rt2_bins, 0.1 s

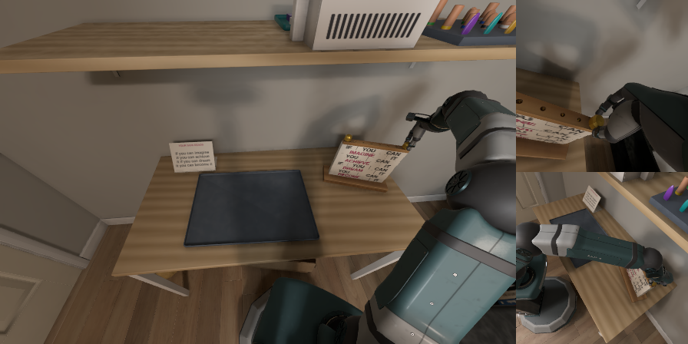R 731 -94 1009, 0 0 -100, 99 -16 0, 9, tips 8 30 125, 20 64 125, 7 44 72. Base. Head 26 49. Camera 11 207 1437, 60 28 -75, 43 -90 0

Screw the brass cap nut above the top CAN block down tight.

0 128 128 128 128 128 128 255 129 128 128 128 128 128 128 128 128 128 128 128 128 128
